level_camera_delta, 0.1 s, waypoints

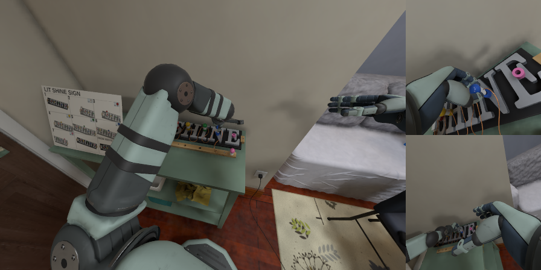R 303 172 252, -86 31 42, 50 26 83, 81, tips 13 -10 103, 18 89 104, 3 90 105, -11 90 102. L 80 485 513, 1 100 2, 4 2 -100, 11, tips 13 -28 104, 19 -52 105, 4 -52 105, -8 -36 47. Base. Camera 557, 0 72 69, 100 0 0

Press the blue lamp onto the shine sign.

R500500501500500500500 L499503501500500500489t502482493i499510497m500508496r500501500 B500500500
